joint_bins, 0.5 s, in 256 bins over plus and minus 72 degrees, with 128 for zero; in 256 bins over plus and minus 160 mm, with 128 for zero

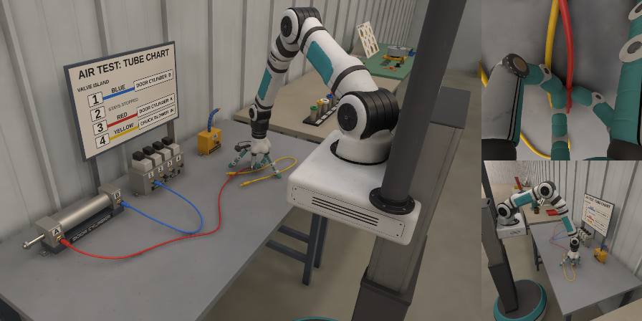R joints 33 58 97 0 26 47, 505 -288 1, 0 0 -100, 17 -99 0, 8, tips 0 -14 130, 105 -34 136, 13 13 133, -1 -4 131, -105 -34 136. Torso joints 837. Base. Camera -104 882 771, 44 -75 -49, -85 -52 3

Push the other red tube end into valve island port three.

128 119 133 128 132 128 0 128 128 128 128 128 128 128 128 128 128 128 128 130 129 129 128 128 128 128
